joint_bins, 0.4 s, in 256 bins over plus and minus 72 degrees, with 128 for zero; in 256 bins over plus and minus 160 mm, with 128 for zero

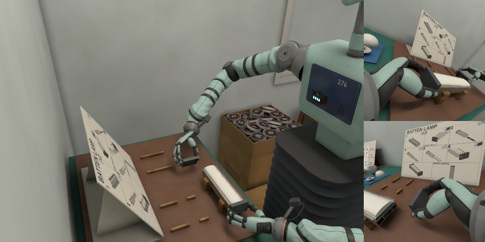R joints 28 64 -51 99 116 -17 11, 465 -197 883, -5 77 -64, 99 10 4, 53, tips 13 9 105, 17 75 107, 3 74 105. L joints 1 29 -26 103 97 -24 17, 403 73 876, 5 -97 -25, -100 -5 -2, 53, tips 14 -7 105, 17 -72 105, 5 -73 105. Torso joints 301. Base. Camera 768 602 1532, -28 -82 -49, -95 32 0

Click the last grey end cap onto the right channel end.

100 106 159 125 159 106 103 122 127 127 128 128 129 128 128 128 128 128 128 128 128 128 128 128 122 128 128 128 128 128 128 128 128 128 128 128 128 128
